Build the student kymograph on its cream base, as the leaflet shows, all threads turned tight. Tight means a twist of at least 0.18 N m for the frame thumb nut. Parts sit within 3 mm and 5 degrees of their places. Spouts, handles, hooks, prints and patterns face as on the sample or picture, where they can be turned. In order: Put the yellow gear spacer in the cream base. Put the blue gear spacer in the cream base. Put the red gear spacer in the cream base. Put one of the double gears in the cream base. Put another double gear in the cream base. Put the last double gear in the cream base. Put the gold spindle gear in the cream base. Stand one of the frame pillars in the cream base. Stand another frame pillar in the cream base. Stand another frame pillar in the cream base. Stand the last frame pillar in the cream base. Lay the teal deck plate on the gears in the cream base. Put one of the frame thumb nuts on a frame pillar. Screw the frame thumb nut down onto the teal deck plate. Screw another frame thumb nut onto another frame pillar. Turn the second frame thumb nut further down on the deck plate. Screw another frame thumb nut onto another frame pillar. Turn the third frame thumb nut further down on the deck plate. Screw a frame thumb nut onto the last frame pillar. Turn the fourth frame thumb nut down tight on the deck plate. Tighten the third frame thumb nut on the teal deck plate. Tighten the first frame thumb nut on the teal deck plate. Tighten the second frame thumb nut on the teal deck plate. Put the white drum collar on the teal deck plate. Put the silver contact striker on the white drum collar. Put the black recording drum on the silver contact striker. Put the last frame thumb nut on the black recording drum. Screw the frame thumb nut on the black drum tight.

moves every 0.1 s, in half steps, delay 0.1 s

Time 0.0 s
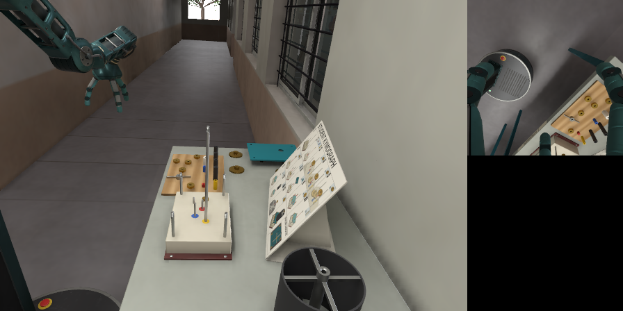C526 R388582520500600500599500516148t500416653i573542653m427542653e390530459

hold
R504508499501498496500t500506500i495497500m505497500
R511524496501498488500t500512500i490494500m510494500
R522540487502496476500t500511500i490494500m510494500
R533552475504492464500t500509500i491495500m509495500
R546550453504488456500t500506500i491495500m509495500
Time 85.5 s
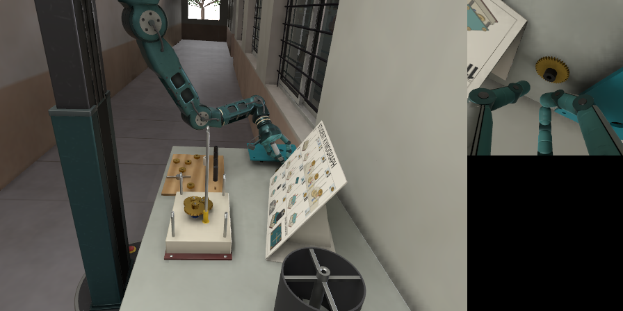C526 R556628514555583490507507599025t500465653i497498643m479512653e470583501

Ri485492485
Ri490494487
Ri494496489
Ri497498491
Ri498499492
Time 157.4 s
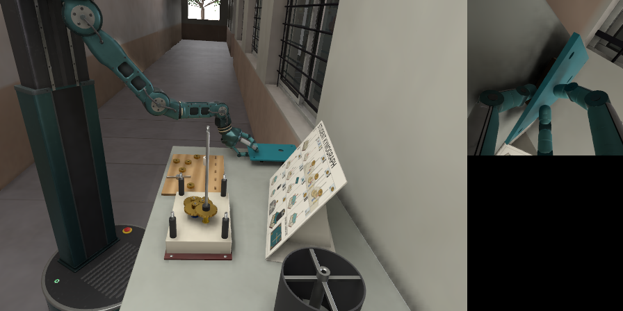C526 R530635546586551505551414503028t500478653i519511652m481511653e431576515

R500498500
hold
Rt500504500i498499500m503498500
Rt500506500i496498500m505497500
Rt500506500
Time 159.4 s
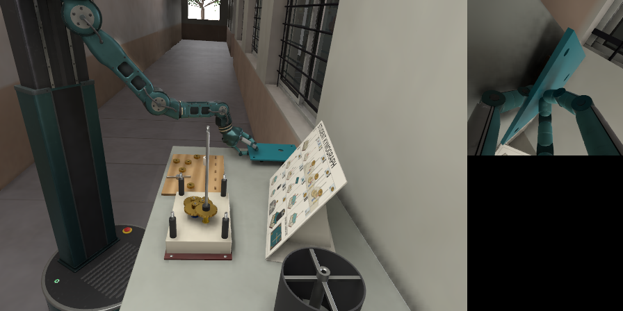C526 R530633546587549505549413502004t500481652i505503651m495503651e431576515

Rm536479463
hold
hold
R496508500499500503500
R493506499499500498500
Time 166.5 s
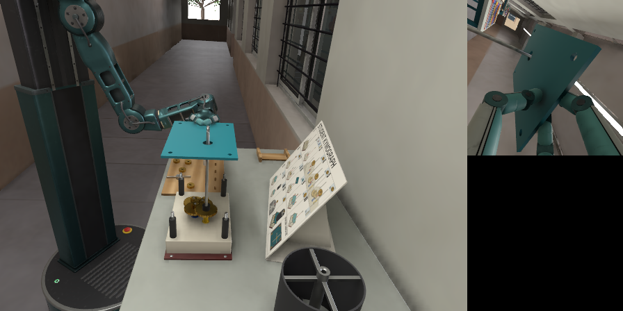C526 R482572446504465406498406535000t500487649i505503651m495503651e415588497

R498572501
R498572501
R499572498
R500568500
R500566500
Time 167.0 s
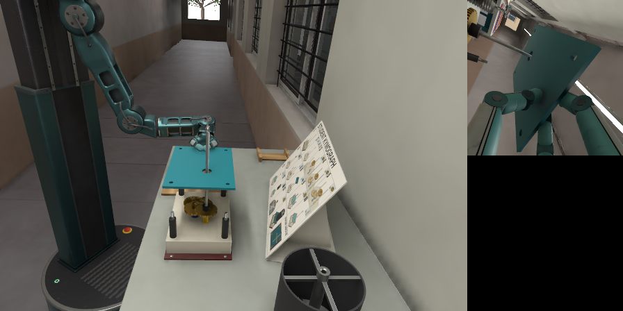C526 R482592446504465407498406535000t500487649i505503651m495503651e414588497

R500560500
R499544498
R497528499
R498514501
hold
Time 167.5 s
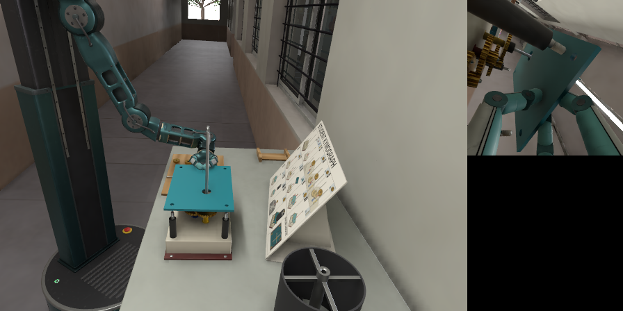C526 R482607445504465407498406535000t500487649i505503651m495503651e418587497

hold
hold
hold
R499500498
R499502498
R500506500500500500500
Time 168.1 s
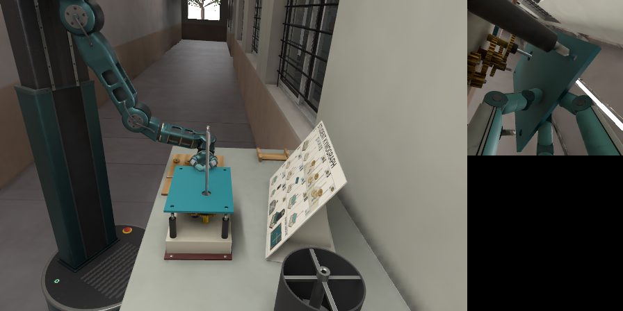C526 R482608445504465406498406535000t500487649i505503651m495503651e418587497

R500510500
R500512500
R500510500
R498510501502500499500
R498512501506500499500
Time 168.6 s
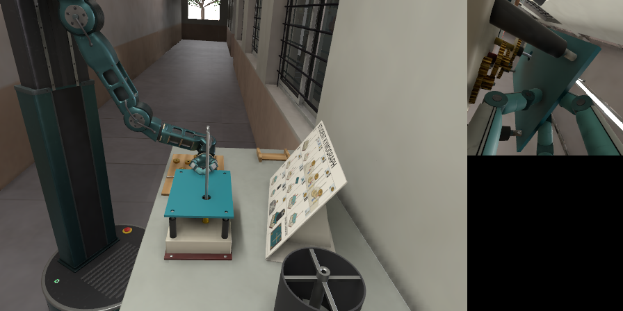C526 R482611445504466406498406534000t500487649i505503651m495503651e420586497

R500512500513500500500
R499510498522500501500
R497508499523500502500
R498506501519500502500
R500504500511500499500
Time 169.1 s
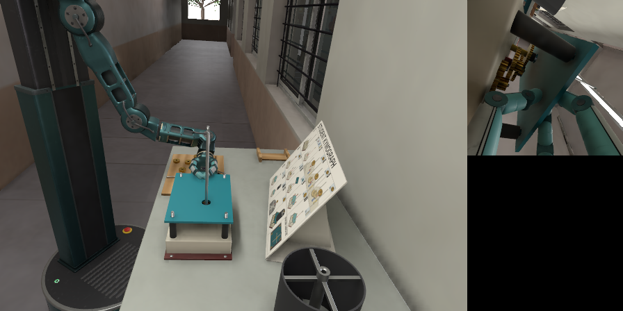C526 R482614445504481402499402519000t500487649i505503651m495503651e417587497

hold
R500500500500500500500
hold
R500500500503500501500t500520488i472484475m529483474
Rt500507497i489494493m511494493
R500500500500500500500t500499500i501500500m499500500
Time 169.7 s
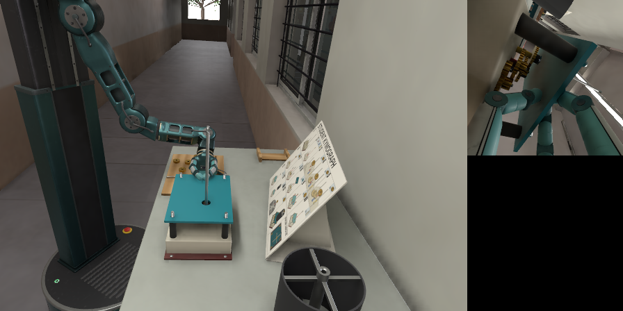C526 R482615445504486401499401514000t500487649i505503651m495503651e416588497

Rt500499500
Rt500499499i501501499m499501499
Rt500499499i501501499m499501499
Rt500494500i506503499m494503499
Rt500484502i517510500m483510500
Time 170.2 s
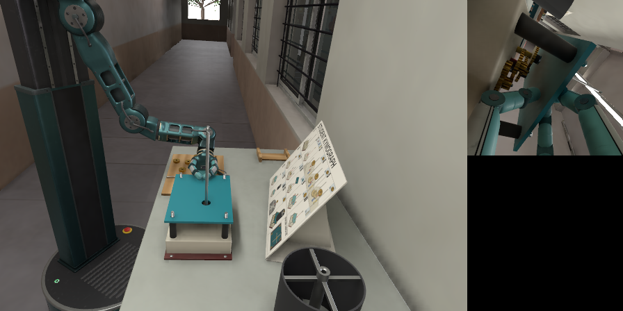C526 R482615445504486401499401514007t500483649i508505651m492505652e416588497

Rt500484503i520512500m480512500
Rt500491502i513508501m487508501
Ri504503501m496503501
R499502507t500498501
R499502516t500498501
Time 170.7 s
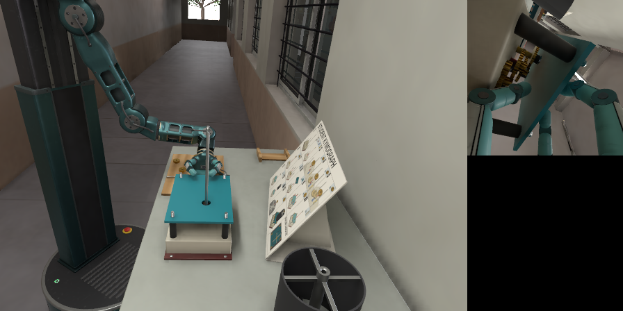C526 R482615446504486401499401514043t500469652i525515652m475515652e416588497

R498500529t500500501
R498500538t500502500
R497496541501500502500t500504500
R497490537
R498472529
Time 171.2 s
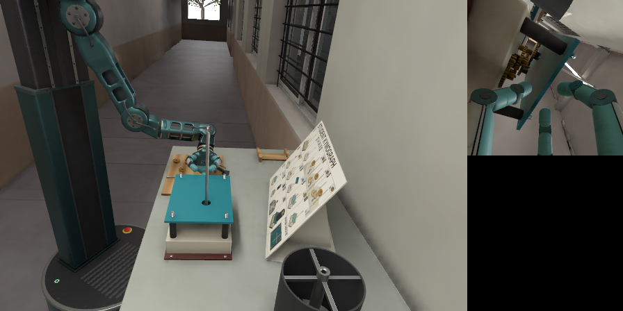C526 R481614455505487401500401513040t500471653i525514652m475514652e416587500

R497458521
R498458514
R500466509
R500482504
R500494500
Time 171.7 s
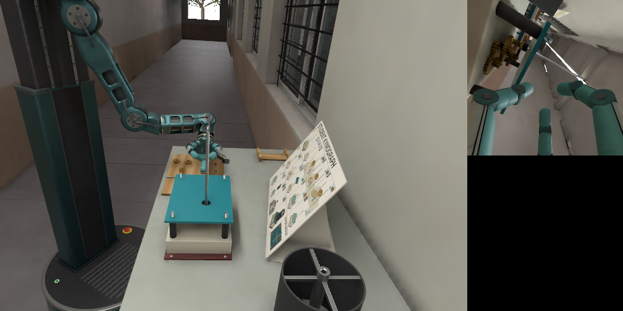C526 R481605459505487401500401513040t500472653i525514652m475514652e415588501

hold
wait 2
R500494500e500494500
R501482502e500482500
R500468500e500468500
R500458500e500460500
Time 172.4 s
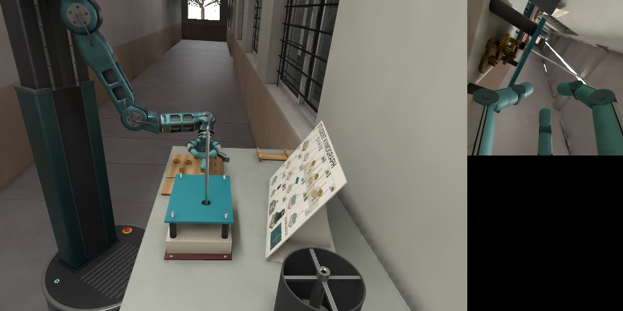C526 R481602459504487401500401513040t500472653i525514652m475514652e415584501

R500450500e500458500
R500450500e500458500
R500454500e500458500
R500458500e500458500
R500462500e500458500
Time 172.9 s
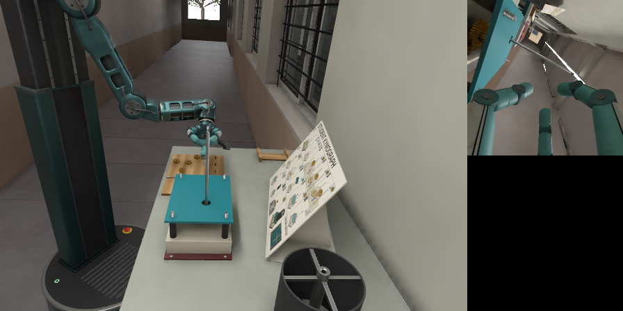C526 R481589459504487401500401513040t500472653i525514652m475514652e415573501

R500460500e500458500
R500458500e500458500
R500458500e500458500
R500458500e500458500
R500458500e500458500
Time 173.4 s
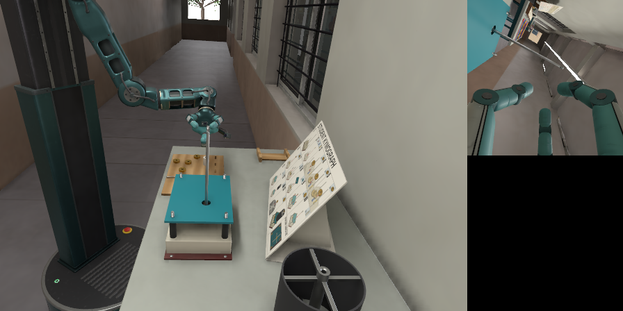C526 R481579459504487401500401513040t500472653i525514652m475514652e415563501

R500458500e500458500
R500460500e500458500
R500462500e500458500
R500466500e500458500
R500476500e500464500
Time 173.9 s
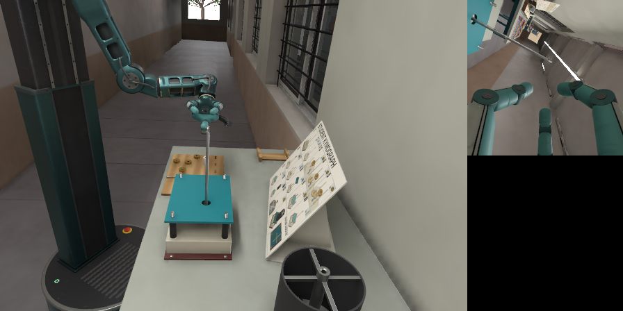C526 R481568459504487401500401513040t500472653i525514652m475514652e415552501

hold
hold
hold
hold
hold
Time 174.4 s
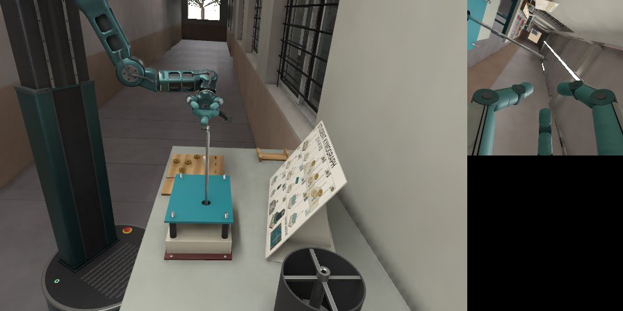C526 R481565459504487401500401513040t500472653i525514652m475514652e415548501

R498506510508500498500
R496516524517500499500
R492532544529502500500
R488544559540502501500
R487552570549502501500
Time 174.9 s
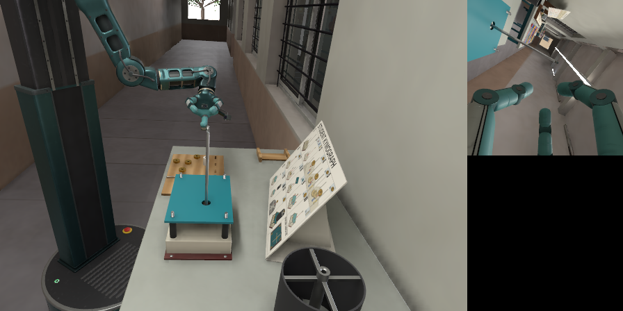C526 R479572468504507400499400493040t500472653i525514652m475514652e415548503

R484558574554502501500
R484560574555502500500
R484560574555502500500
R487560575555502500500
R486562573555504500500
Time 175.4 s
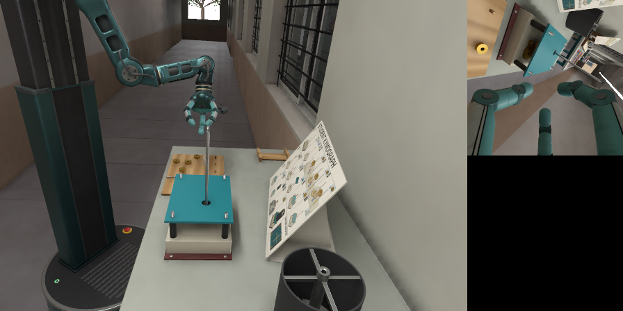C526 R475588487502550413500413450040t500472653i525514652m475514652e413548504

R486562573555504500500
R486562573555502500500
R485562571555502500500
R483564572555502500500
R485564571557502500500
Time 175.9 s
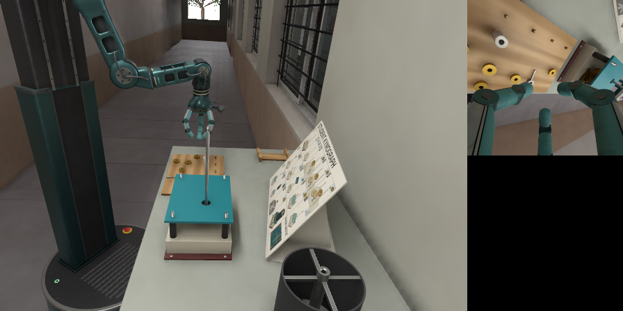C526 R471606508500586448499448414040t500472653i525514652m475514652e409550501

R484564569555502500500
R487562566553504499500
R488556559548504499500
R492542544537502498500
R493528528523500498500
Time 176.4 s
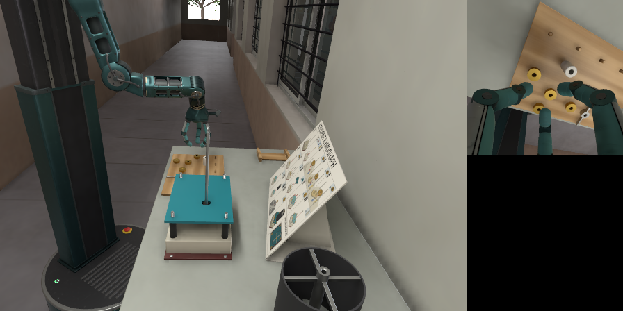C526 R468622527499600493496493400040t500472653i525514652m475514652e405551498

R497516512511500499500
hold
R500500500
hold
R500502500
R500510500
R500520500
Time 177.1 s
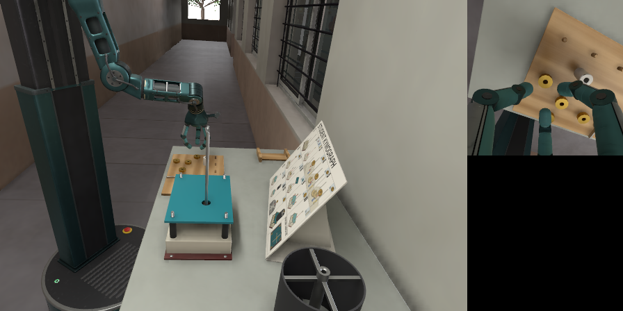C526 R467625530500600500496500400040t500472653i525514652m475514652e404551497

R502534499
R503544501502500499500
R502542499
R502534499
R502522499
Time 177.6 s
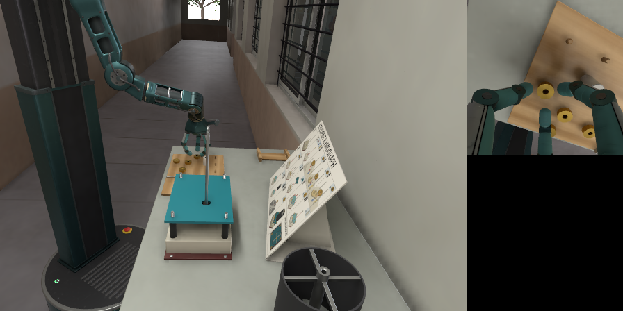C526 R467635530500600500496500400040t500472653i525514652m475514652e409550498

R500512500
R500506500
hold
R500500500
hold
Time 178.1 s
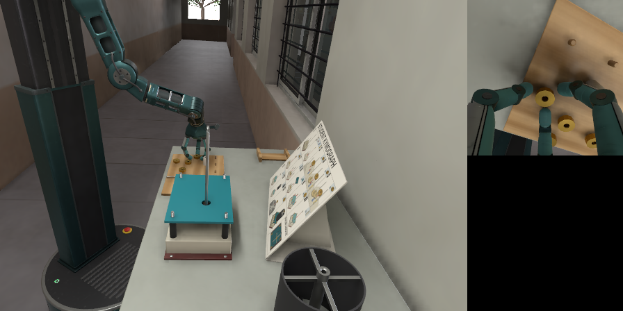C526 R468637530500600500496500400040t500472653i525514652m475514652e410550498

Rt500503500i498499500m502499500
Rt500505500i496498500m504498500
Rt500505500
Rt500505500i496498500m504498500
Rt500505500i496498500m504498500
Rt500505500i496498500m504498500
Rt500505500i496498500m504498500
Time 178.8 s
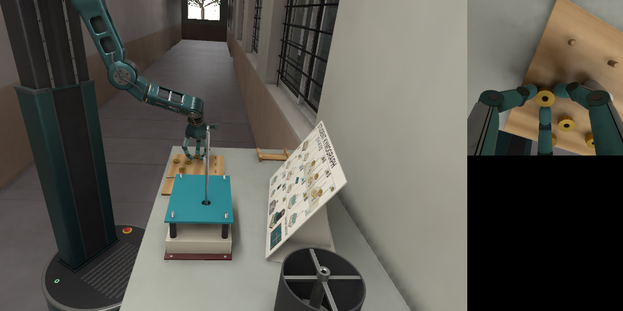C526 R468637530500600500496500400027t500480653i519511652m481511652e410550498

Rt500501500i501500500m504498500
Rt500502499i498499499m502499499
Rt500506497i493496497m506496497
Rt500508497i491495496m507496496
Rt500507497
R500498500
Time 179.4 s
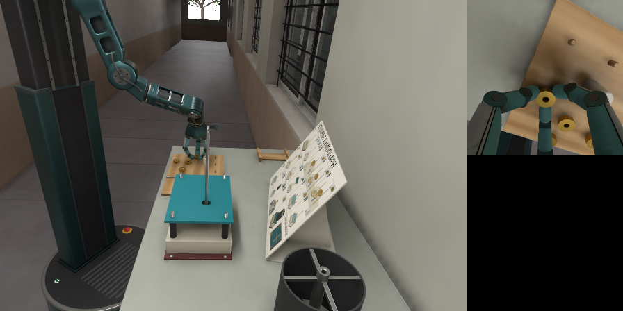C526 R468637530500600500496500400022t500482653i518510652m483510652e410550498

R500490500m507496497
R499478498
R498464486500502500500
R496456469500506500500
R495454443500510500500
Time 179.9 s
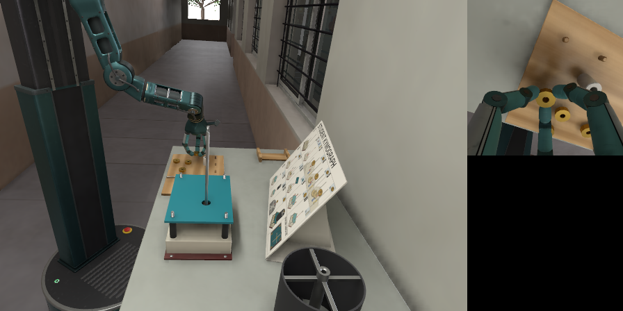C526 R468631528500600501495501400022t500482652i518510652m483510652e407551497

R493456419500516500500t500507497i491495496m509495496
R494460403498520501500t500508496i490494495m510494495
R494462399499520503500t500509496m511494495
R498464397498520501500
R499466394498522501500
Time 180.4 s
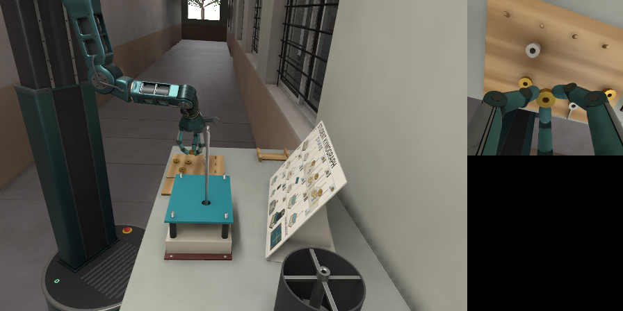C526 R466619502500600501477501403022t500482652i518510652m483510652e397553491

R499466394498526501500
R499466394498528501500
R499466394498528501500
R499466394498528501500
R499464394498524501500
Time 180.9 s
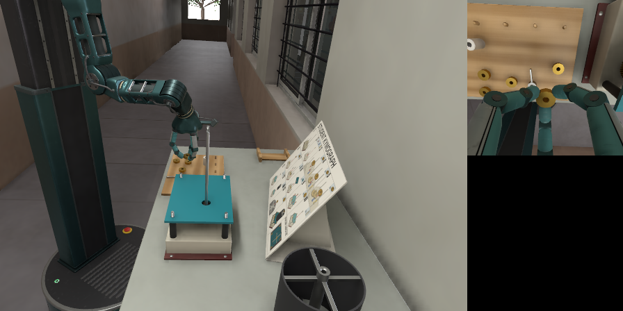C526 R465611476500600501456501410022t500482652i518510652m483510652e397553488

R499464394498522501500
R500466401498518501500
R499468410498514501500
R501476431498508501500
R501484455498506501500
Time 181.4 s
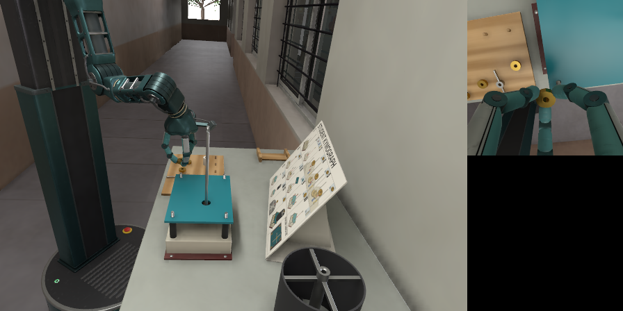C526 R465601448500600500441500419022t500482652i518510652m483510652e404550477

R501492479
hold
R500500500
hold
R500502500
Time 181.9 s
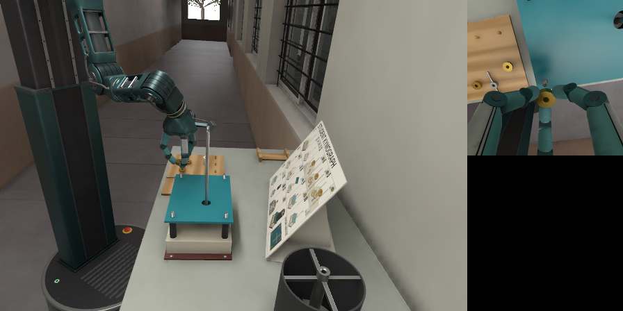C526 R465600446500600500440500420022t500482652i518510652m483510652e405549475

R501514502
R501526502
R501532502
R503530501
R501524502
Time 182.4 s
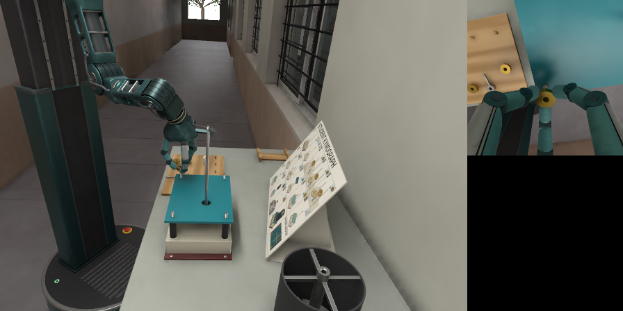C526 R465607446500600500440500420022t500482652i518510652m483510652e405549475

R500518500
R500514500
R500510500
R500506500
Rt500505498i493496497m508496496
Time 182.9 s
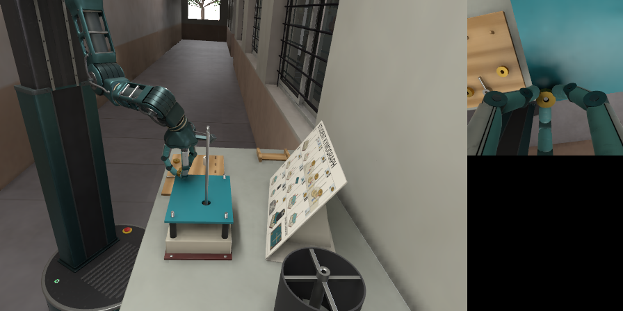C526 R465610446500600500440500420022t500482652i517510652m483510652e405549475

Rt500506498m509496496
Rt500507497i491495496m510495495
R500500500500502500500i492496497m509496496
R500500500500518500500i491495496m510495495
R502502499500542500500i492496497m509496496
R500502500500572500500t500505498i493496497m508496496
R500500500500596500500t500506498m509496496
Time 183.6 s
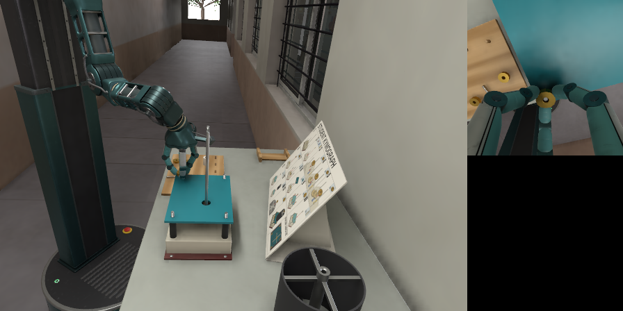C526 R465610446500600500424500435022t500482652i517510652m483510652e403550477

R500502500500608500500t500507497i491496496m510495495
R501502502500602500500t500508496i490495495m511495495
R501500502499564498500i490495495m511494495
R501500502499524498500i489494495m511495495
Rm511495495
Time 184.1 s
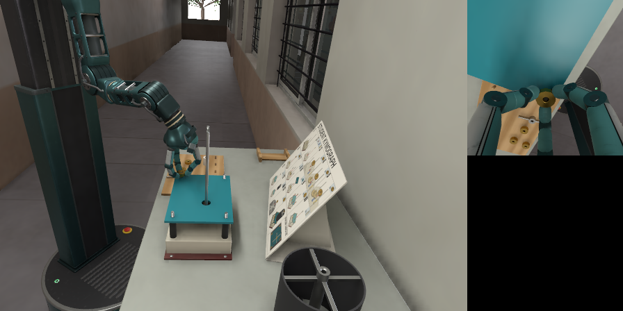C526 R465610446500600500400500507022t500482652i518510652m483510652e394553486

Rt500508497i489494495m511495495
Rt500506498i492496497m508496497
R501500502500496500500t500502499i497499499m503499499
R501500502500492500500t500499500i501500500m499500500
R501502502501480502500t500499500m499501500
R501502502501464502500t500498500i501501500m498501500
